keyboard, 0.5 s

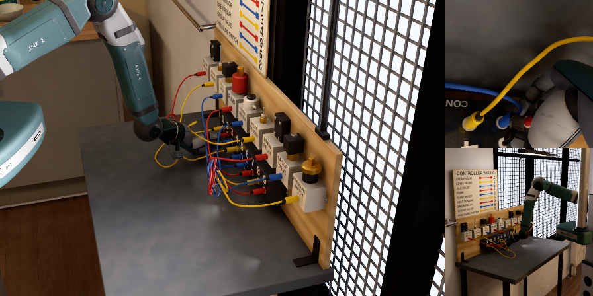R 0 747 1334, 98 -2 21, -11 81 58, 0, tips 17 37 106, 19 54 108, 7 44 64. Base. Camera 808, 0 50 87, 100 0 0

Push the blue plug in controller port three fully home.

> s1 z9 thumb -3 -26 13 index -6 27 12 middle 0 -1 9
